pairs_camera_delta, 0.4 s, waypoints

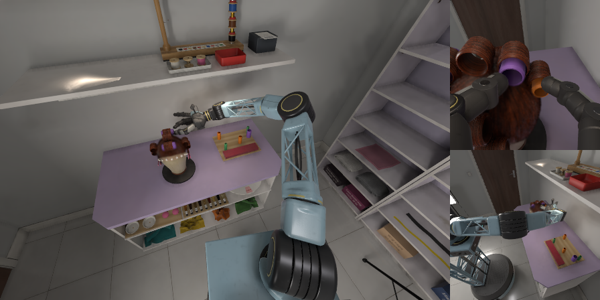R -279 -123 990, -92 40 -2, -28 -60 75, 41, tips 0 -33 176, 30 124 157, 0 31 178, -30 122 159. Base. Camera 938, 0 -67 -74

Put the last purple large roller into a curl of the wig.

position x=+12 y=-3 z=+3 rotation rx=+0.4 ry=-0.1 rz=-0.7 grip=+1 thumb thumb_x=+0 thumb_y=+0 thumb_z=+0 index index_x=+0 index_y=+0 index_z=+0 middle middle_x=+0 middle_y=+0 middle_z=+0 ring ring_x=+0 ring_y=+3 ring_z=-3 | base forward=+0 left=+0 turn_left=+0.0
